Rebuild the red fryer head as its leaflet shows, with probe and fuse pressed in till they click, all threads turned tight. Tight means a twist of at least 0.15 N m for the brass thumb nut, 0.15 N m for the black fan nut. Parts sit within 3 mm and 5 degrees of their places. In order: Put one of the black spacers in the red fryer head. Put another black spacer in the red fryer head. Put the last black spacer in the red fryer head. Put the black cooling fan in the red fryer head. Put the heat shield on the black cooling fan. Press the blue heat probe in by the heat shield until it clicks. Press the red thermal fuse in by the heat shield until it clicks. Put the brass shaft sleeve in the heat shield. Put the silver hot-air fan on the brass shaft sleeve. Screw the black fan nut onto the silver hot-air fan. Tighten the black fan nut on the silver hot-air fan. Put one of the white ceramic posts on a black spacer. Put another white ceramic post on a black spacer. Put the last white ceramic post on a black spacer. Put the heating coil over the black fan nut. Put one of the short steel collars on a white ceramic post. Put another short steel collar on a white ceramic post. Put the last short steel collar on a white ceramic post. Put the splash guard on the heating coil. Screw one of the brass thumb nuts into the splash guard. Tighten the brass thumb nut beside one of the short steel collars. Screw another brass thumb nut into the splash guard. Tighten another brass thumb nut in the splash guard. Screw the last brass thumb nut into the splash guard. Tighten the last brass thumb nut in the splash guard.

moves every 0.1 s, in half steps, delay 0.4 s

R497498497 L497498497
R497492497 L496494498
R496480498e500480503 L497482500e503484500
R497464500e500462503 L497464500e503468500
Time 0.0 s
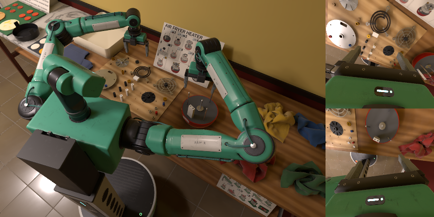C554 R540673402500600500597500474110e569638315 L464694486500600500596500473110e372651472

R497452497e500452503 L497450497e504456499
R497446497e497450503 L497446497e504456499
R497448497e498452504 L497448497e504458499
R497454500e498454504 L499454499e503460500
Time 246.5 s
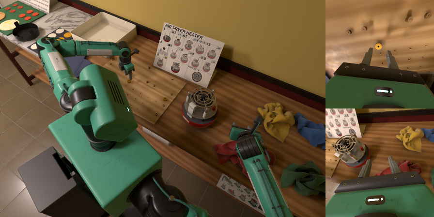C554 R589696367523559577596500471052e592674234 L445743486501600499561499421042e362661452

hold
hold
L500498497
L502498496
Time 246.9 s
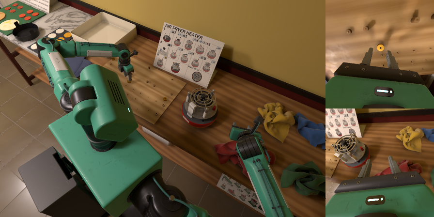C554 R589696367523559577596500471052e592674234 L445745486501600499561499421042e362661452

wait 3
L501518499500488500500e514494509
L504536499500478500500
L504540499500482500500
L500534497
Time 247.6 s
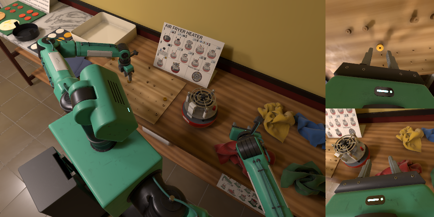C554 R589696367523559577596500471052e592674234 L445745486501600499561499421042e362661452

L500518497
hold
L499496499
L499496499500500500460
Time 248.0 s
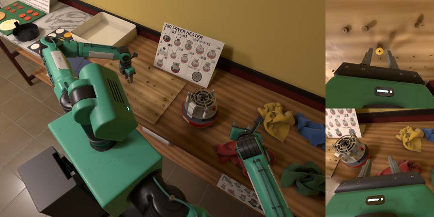C554 R589696367523559577596500471052e591673234 L446752486501600499569499428042e366661454

L499498499500500500460
L499498499500500500469
hold
hold
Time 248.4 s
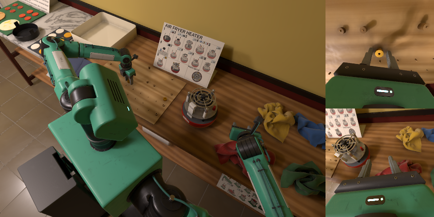C554 R589696367523559577596500471052e591673234 L446753486501600499569499428041e366661454

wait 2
L500474497
L506448495501498499500
L523438487501490499500
L544442480501484501500
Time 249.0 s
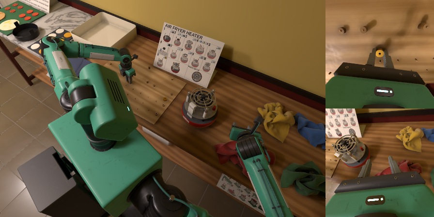C554 R589696367523559577596500471052e591673234 L446753486501600499569499428023e366661454

L568444471500480503500
Re501502501 L584446465500476500500e559480533
L590450460500474500500
L592450459500474500500
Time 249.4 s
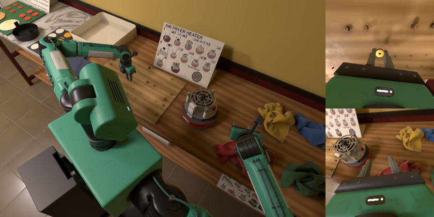C554 R588696367523559577596500471052e591673234 L449744484501600500573499431023e366660454

L592454459500474500500
L593456460500474497500
L594460459500474497500e586474525
L594460459500474500500
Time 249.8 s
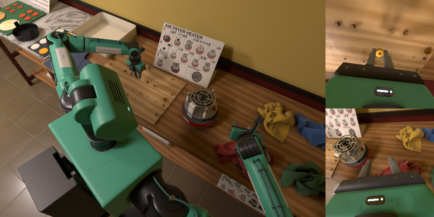C554 R589696367523559577596500471052e591674234 L466733477500600500584500445023e379656461

L594460459500474500500
L596462457500474500500
L594466459500474500500
L596466457499474499500e602476503
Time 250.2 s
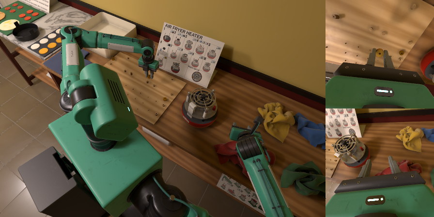C554 R589696367523559577596500471052e592674234 L486725469501600500593500462023e397651466

L594466459500474497500e599474497
L596466457501474499500e602478492
L596470457501474499500e603484486
L596470457500474500500e603486480
